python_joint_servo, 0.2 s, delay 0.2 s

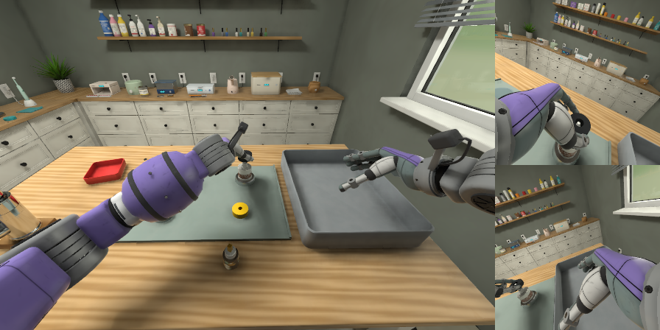R joints 63 80 -34 129 52 -45 103, 520 -228 174, 36 68 -64, 88 -47 0, 96, tips 15 -12 123, 21 106 124, 4 106 125, -12 107 122. L joints 85 24 -58 93 15 -69 116, 684 19 118, 50 -59 -63, -77 -64 0, 28, tips 15 -16 124, 15 -73 126, 7 -45 63, -10 -43 56. Torso joints 418. Base. Head 1 35. Camera 179 1 436, 81 1 -58, 1 -100 0
right.servo_j([1.092, 1.402, -0.595, 2.249, 0.905, -0.784, 1.789])
right.gripper.move(0.096)
right.move_thumb(0.015, -0.012, 0.123)
right.move_index(0.021, 0.106, 0.124)
right.move_middle(0.004, 0.106, 0.125)
right.move_ring(-0.012, 0.107, 0.122)
left.servo_j([1.488, 0.411, -1.010, 1.631, 0.253, -1.196, 2.032])
left.gripper.move(0.028)
left.move_thumb(0.015, -0.016, 0.124)
left.move_index(0.015, -0.073, 0.126)
left.move_middle(0.007, -0.045, 0.063)
left.move_ring(-0.010, -0.043, 0.056)
torso.move(0.418)
base.move(0.000, 0.000, 0.000)
head.move(0.013, 0.619)

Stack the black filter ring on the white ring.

right.servo_j([1.094, 1.403, -0.594, 2.249, 0.907, -0.785, 1.789])
right.move_ring(-0.013, 0.107, 0.122)
left.servo_j([1.458, 0.416, -1.039, 1.607, 0.220, -1.144, 2.062])
left.gripper.move(0.012)
left.move_thumb(0.016, -0.025, 0.123)
left.move_index(0.016, -0.064, 0.124)
left.move_middle(0.007, -0.045, 0.064)
head.move(0.012, 0.617)
